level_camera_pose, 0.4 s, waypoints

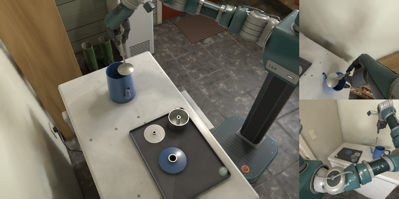R -131 612 720, 0 100 0, -92 0 -39, 0, tips 15 36 124, 16 55 125, 6 45 64, -10 41 58, -22 41 52. Base. Camera 966, -3 80 60, 100 4 0
R467653430500600500408500461000t500500500i500500500m500500500r500500500l500500500 B500500500

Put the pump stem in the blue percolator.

R458657439500600501406500466000t501506498i501495498r500500501
